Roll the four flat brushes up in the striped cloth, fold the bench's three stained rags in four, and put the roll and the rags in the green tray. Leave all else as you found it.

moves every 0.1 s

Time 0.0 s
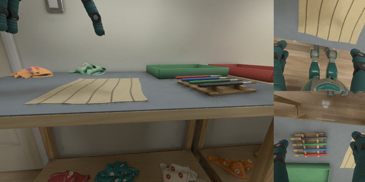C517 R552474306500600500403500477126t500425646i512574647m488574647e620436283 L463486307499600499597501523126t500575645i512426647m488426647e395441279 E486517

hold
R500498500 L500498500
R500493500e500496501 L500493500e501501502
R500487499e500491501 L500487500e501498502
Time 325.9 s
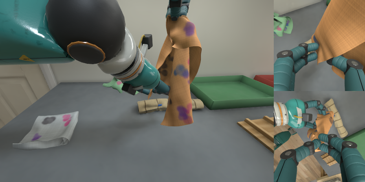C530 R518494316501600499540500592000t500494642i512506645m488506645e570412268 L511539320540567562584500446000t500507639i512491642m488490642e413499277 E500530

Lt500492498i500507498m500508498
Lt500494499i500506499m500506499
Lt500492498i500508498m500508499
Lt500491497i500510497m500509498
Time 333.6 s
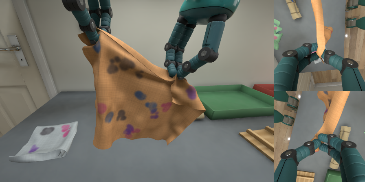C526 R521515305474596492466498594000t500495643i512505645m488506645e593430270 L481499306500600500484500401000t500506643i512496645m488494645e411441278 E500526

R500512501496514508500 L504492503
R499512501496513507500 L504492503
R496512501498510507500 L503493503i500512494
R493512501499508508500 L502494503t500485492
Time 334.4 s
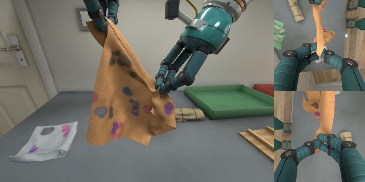C526 R514524306449586498494498600000t500495643i512504644m488506645e600440270 L484494308499600500483500401000t500505643i512495645m488494645e416439279 E500526

R491512501499507507500 L503493503
R491513500499507507500 L502493503i500514493
R491513500499507508500 L502493502
R491513500499506507500i500489495m500489495 L503493502m500514494
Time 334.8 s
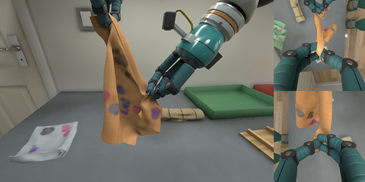C526 R509528307439579504505499600000t500494643i512504644m488504644e601444271 L486493309499600500483500401000t500505643i512494646m488494645e418439279 E500526

R496510499499504504500t500509495i500494497m500493497 L502493502
Rt500499500i500503501m500502500
R503506499t500488503i500514503m500512502 Lt500485492
Rt500491503i500511503m500508502
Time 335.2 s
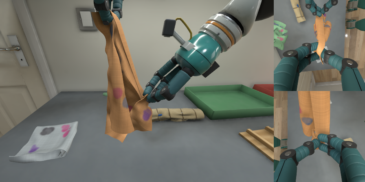C526 R508530307436576506509500600000t500492643i512506645m488507645e601446272 L486492310499600500483500401000t500505643i512494646m488494645e418438279 E500526

R501503499t500482502i500519502m500516502
R501501500t500495501i500506501m500505501
Rt500490500i500510500m500511500
R502500500t500492500i500508500m500510500
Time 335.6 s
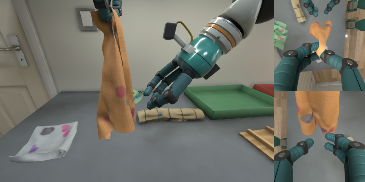C526 R509531307436577506509500600023t500479646i512520647m488519647e602447272 L486491310500600500483500401000t500505643i512495646m488494645e418438279 E500526

R507502499500502501500
R512504498500504502500
R515505497501504502500
R516505497501504502500
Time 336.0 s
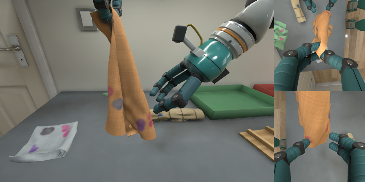C526 R513532306435575509513500599039t500471646i512527647m488528647e606447269 L486491310500600500483500401000t500505643i512495646m488494645e418438279 E500526

R515505498500505503500
R514504498500505503500
R515504497500504502500
R515504498501504502500
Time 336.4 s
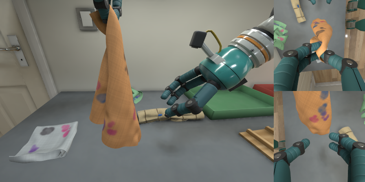C526 R520534305433573514520500598039t500471646i512528647m488528647e612449264 L486491310500600500483500401000t500505643i512495646m488494645e418438279 E500526

R514505497501505502500
R513505498500504502500
R508503499500502501500
hold
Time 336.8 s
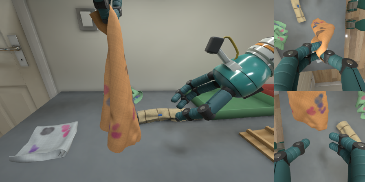C526 R525536305432571518526500597040t500471646i512528647m488528647e616451261 L486491310500600500483500401000t500505643i512495646m488494645e418438279 E500526

hold
R500500500
hold
hold
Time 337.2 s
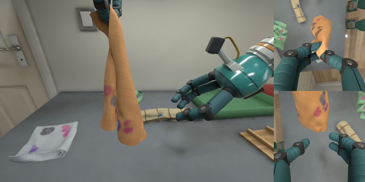C526 R525536305432571518525500597040t500471646i512528647m488528647e616451261 L486491310500600500483500401000t500505643i512495646m488494645e418438279 E500526

hold
hold
hold
hold
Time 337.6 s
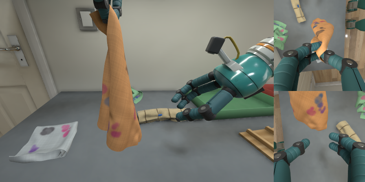C526 R525536305432571518525500597040t500471646i512528647m488528647e616451261 L486491310500600500483500401000t500505643i512495646m488494645e418438279 E500526

hold
hold
hold
hold
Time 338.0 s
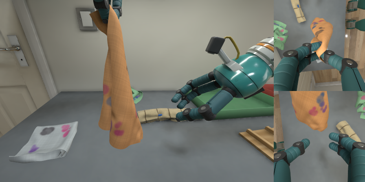C526 R525536305432571518525500597040t500471646i512528647m488528647e616451261 L486491310500600500483500401000t500505643i512495646m488494645e418438279 E500526

hold
hold
hold
hold
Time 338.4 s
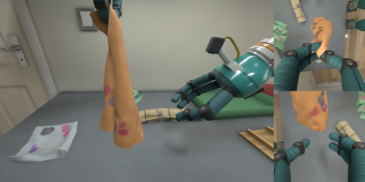C526 R525536305432571518525500597040t500471646i512528647m488528647e616451261 L486491310500600500483500401000t500505643i512495646m488494645e418438279 E500526

hold
hold
hold
hold
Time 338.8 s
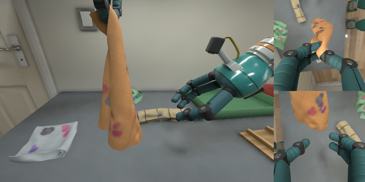C526 R525536305432571518525500597040t500471646i512528647m488528647e616451261 L486491310500600500483500401000t500505643i512495646m488494645e418438279 E500526

hold
hold
hold
hold
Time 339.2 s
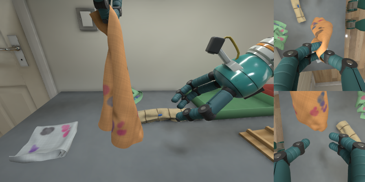C526 R525536305432571518525500597040t500471646i512528647m488528647e616451261 L486491310500600500483500401000t500505643i512495646m488494645e418438279 E500526

hold
hold
hold
hold
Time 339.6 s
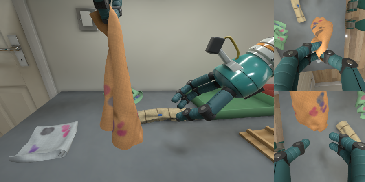C526 R525536305432571518525500597040t500471646i512528647m488528647e616451261 L486491310500600500483500401000t500505643i512495646m488494645e418438279 E500526

hold
hold
hold
hold
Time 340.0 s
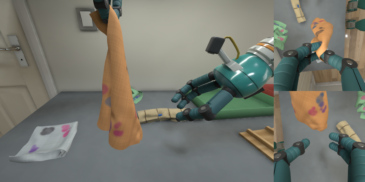C526 R525536305432571518525500597040t500471646i512528647m488528647e616451261 L486491310500600500483500401000t500505643i512495646m488494645e418438279 E500526

hold
hold
hold
hold
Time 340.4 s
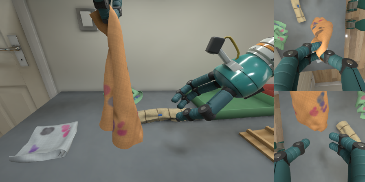C526 R525536305432571518525500597040t500471646i512528647m488528647e616451261 L486491310500600500483500401000t500505643i512495646m488494645e418438279 E500526

R497501506500497501500
R494501512500495502500
R493502515500494502500
R493502515500493501500e495516509
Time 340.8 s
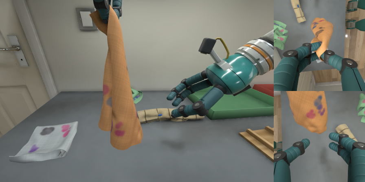C526 R523537309430570514519500598040t500471646i512528647m488528647e616458262 L486491310500600500483500401000t500505643i512495646m488494645e418438279 E500526

R493502515500493501500e493514510
R492502515500494502500
R493501515500494502500
R494502515501494501500
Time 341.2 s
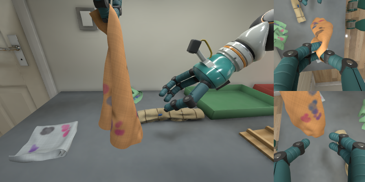C526 R520537315427568506509501600040t500471646i512528647m488528647e613464266 L486491310500600500483500401000t500505643i512495646m488494645e418438279 E500526

R493502515501493501500
R492502514500493501500
R493502515500494502500
R493502515500494502500
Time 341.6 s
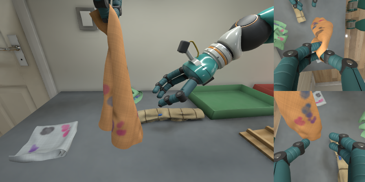C526 R517538321425566499499500600040t500471646i512528647m488528647e608471271 L486491310500600500483500401000t500505643i512495646m488494645e418438279 E500526

R493502514500494501500
R492502515501494501500e484515510
R492502515501493501500e482516510
R494502514500494501500
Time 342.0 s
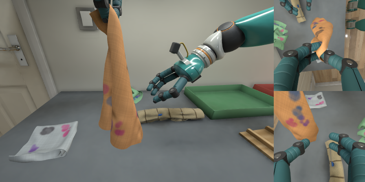C526 R514539328424565491489500599040t500471646i512528647m488528647e600477276 L486491310500600500483500401000t500505643i512495646m488494645e418438280 E500526

R496500509500497501500
hold
hold
hold
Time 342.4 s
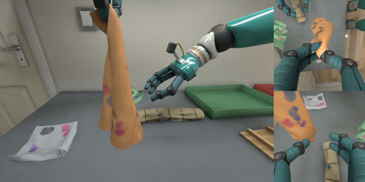C526 R513539330424564489486500599040t500471646i512528647m488528647e597479277 L486491310500600500483500401000t500505643i512495646m488494645e418438280 E500526

hold
R502500498500501500500 L500500501500492500500
R504500496500502500500 L500500502500485500500
R505500495500503499500 L501500503500482500500
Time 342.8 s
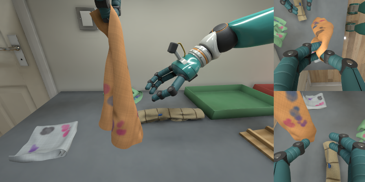C526 R514539329424564491488500599040t500471646i512528647m488528647e599478276 L486491310500600500495500400000t500505643i512495646m488494645e418437279 E500526

R504500495500503499500 L501500503500482500500
R504500496500503500500 L501500503500482500500e502494498
R504500495500503500500 L501500503500482500500i500514493
R504500495500503500500 L501499502500482500500
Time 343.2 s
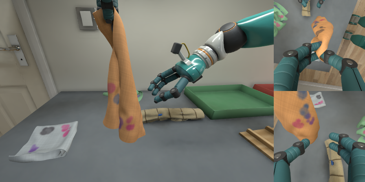C526 R515539327424565494492500600040t500471646i512528647m488528647e603477274 L487491312499600500522500403000t500505643i512495646m488494645e419436279 E500526

R504499495500503500500 L501500502500482499500
R504500495500503500500 L501500503500482499500
R504500496500503499500 L500500503500482500500
R504500495500503499500 L501500503500483500500
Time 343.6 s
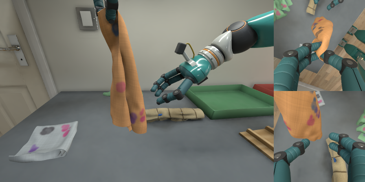C526 R517539325424565498497500600040t500471646i512528647m488528647e606475272 L487491313500600500548500412000t500505643i512495646m488495645e420435279 E500526

R505499495500503500500 L501500503500483500500
R504500495499503500500 L501500503500482500500
R504500495500502500500 L501500502500482500500
R504499496500502500500 L501500502500482500500
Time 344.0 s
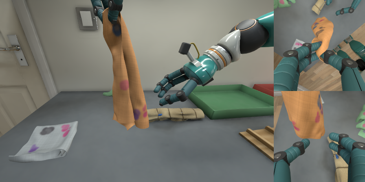C526 R519539323425566501501500600040t500471646i512528647m488528647e609474270 L487491314500600500570500428000t500505643i512495646m488495645e421434279 E500526

R504500495500503500500 L501500503500482500500
R504500496500503499500 L501500503500483500500e503495498
R504500495500503499500 L501500503500483500500
R504499495500503500500 L500499503500482500500
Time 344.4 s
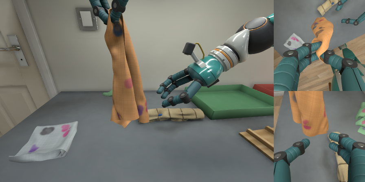C526 R521539321425566504506500600040t500471646i512528647m488528647e612472267 L488491315500600500586500450000t500505643i512495646m488495645e422433278 E500526

R505500495500503500500 L500500503500482500500
R504500496500503500500 L501500503500482500500
R504500496500503500500 L501500503500482499500
R504500496500503500500 L502500504500482499500
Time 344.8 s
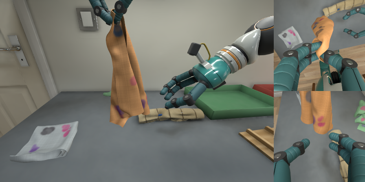C526 R523539319426566508511500599040t500471646i512528647m488528647e614471265 L488491316500600500597500475000t500505643i512495646m488495645e424432279 E500526

R504500496499503500500 L501500505500482500500
R504500497499503499500 L501500506500482500500m500513494
R505501497500502499500 L501500507500482500500
R506501498500503500500 L501500508500481500500e503495498
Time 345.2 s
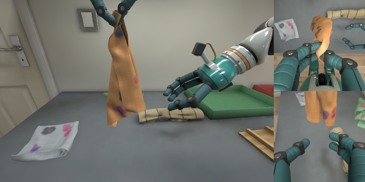C526 R524538317427567511515499599040t500471646i512528647m488528647e617469264 L488491317500600500600500501000t500505643i512495646m488495645e425431279 E500526

R505502499 L502500509500482500500e503494498
R504502502499502500500 L502500509500489499500
hold
R502501505500500500500 L501500509500498500500
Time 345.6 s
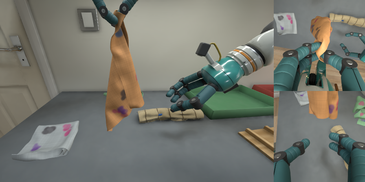C526 R525538316427567513518500598040t500471646i512528647m488528647e618467263 L489491317500600500599500517000t500505643i512495646m488496645e426430279 E500526

R501502505
hold
hold
hold
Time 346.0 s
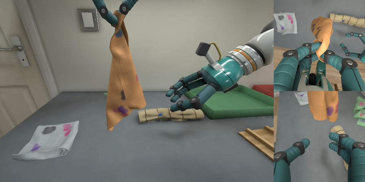C526 R525538316427567513517499598040t500471646i512528647m488528647e618467264 L489491317500600500598500517000t500505643i512495646m488496645e426430279 E500526

R503503506
R503503508
R503504509
R503504508
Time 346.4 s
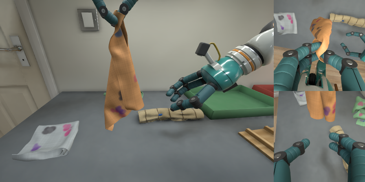C526 R526538317427567513517499598040t500471646i512528647m488528647e618468264 L489491317500600500598500517000t500505643i512495646m488496645e426430279 E500526

R503504507
hold
hold
hold
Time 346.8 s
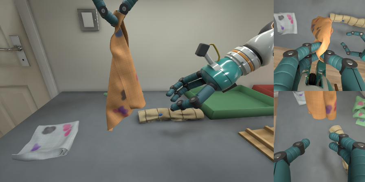C526 R526539317427567513517499598040t500471646i512528647m488528647e618468264 L489491317500600500598500517000t500505643i512495646m488496645e426430279 E500526

hold
hold
hold
hold
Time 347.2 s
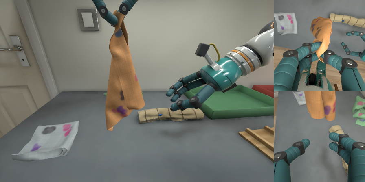C526 R526539317427567513517499598040t500471646i512528647m488528647e618468264 L489491317500600500598500517000t500505643i512495646m488496645e426430279 E500526

hold
hold
hold
hold
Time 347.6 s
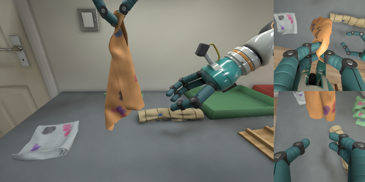C526 R526538317427567513517499598040t500471646i512528647m488528647e618468264 L489491317500600500598500517000t500505643i512495646m488496645e426430279 E500526

hold
hold
hold
hold
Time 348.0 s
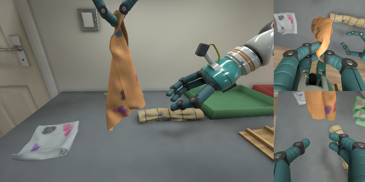C526 R526538317427567513517499598040t500471646i512528647m488528647e618468264 L489491317500600500598500517000t500505643i512495646m488496645e426430279 E500526

hold
hold
hold
hold
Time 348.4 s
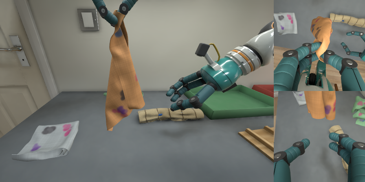C526 R526538318427567513517499598040t500471646i512528647m488528647e618468264 L489491317500600500598500517000t500505643i512495646m488496645e426430279 E500526

hold
hold
hold
hold
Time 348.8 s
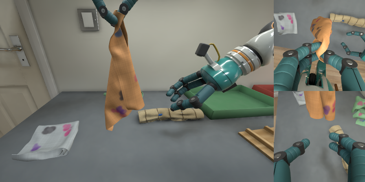C526 R526538317427567513517499598040t500471646i512528647m488528647e618468264 L489491317500600500598500517000t500505643i512495646m488496645e426430279 E500526

hold
hold
hold
hold
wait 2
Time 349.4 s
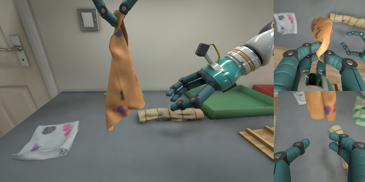C526 R526538317427567513517499598040t500471646i512528647m488528647e618468264 L489491317500600500598500517000t500505643i512495646m488496645e426430279 E500526

hold
hold
hold
hold
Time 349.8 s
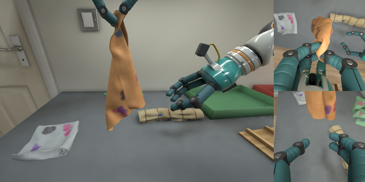C526 R526538317427567513517499598040t500471646i512528647m488528647e618468264 L489491317500600500598500517000t500505643i512495646m488496645e426430279 E500526

hold
hold
R499503503500502501500t500501500i500499500m500499500 L500500509500492499500
R495502501500505502500 L499500508500485499500
R493502499500506502500e498490501 L497500508500482500500
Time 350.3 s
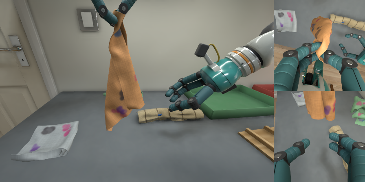C526 R524538317427566516521499598039t500472646i512527647m488527647e618467263 L488491317500600500596500527000t500505643i512495646m488496645e425429279 E500526

R493501499500506502500 L496500507500482500500
R492501499500506502500 L495500506500482499500
R492502498500506502500 L494500505500482499500
R490501497501505502500 L493500505500482499500
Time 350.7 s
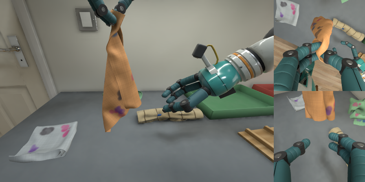C526 R521539315427564523530499596038t500472646i512527647m488527647e615463264 L487491316500600500587500550000t500505643i512495646m488496645e424428277 E500526

R490500497501505501500 L492500504500482499500
R490501496500506501500 L492501503499482500500
R490500496500506502500 L493502503499483500500
R491500497500506502500 L493502502500483500500
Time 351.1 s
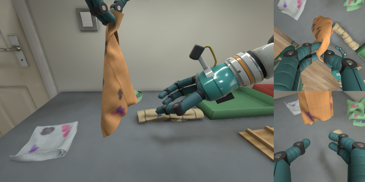C526 R517538312427561530537499593038t500472646i512527647m488527647e610454268 L486491316500600500572500570000t500505643i512495646m488496645e423426276 E500526

R492500498501506502500 L493502502500482500500
R491500497501505501500 L494501501500483500500
R492500496501505501500e478484511 L495500500500483500500e498493496
R492500496501506502500e479487510 L496500500500483500500t500485492e499493495
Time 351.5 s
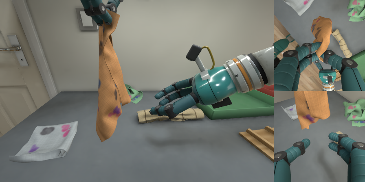C526 R514538311428559537545498589038t500472646i512527647m488527647e601446272 L483491316500600500551500586000t500505643i512495646m488496645e422424274 E500526

R492500495501506502500e482491508 L497500499500483500500
R492499496501506501500e484494507 L497499499500483500500
R492501495500506501500e484497507 L497501498500484500500
R492501495500506502500e485498507 L497501498500484500500
